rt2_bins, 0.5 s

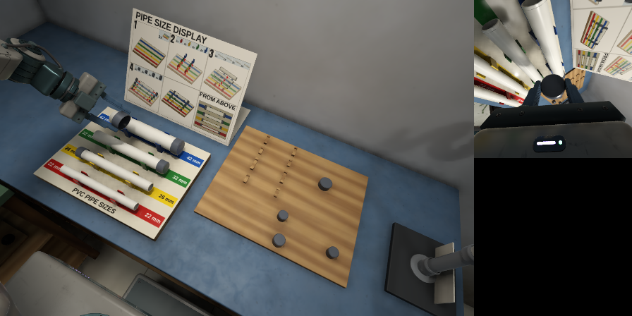R 506 280 958, 31 -58 -75, 86 -17 49, 47. Base. Camera 209 -158 1493, 53 17 -83, 43 -90 9

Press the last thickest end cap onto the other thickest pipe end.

0 116 211 130 91 117 140 170 128 128 128
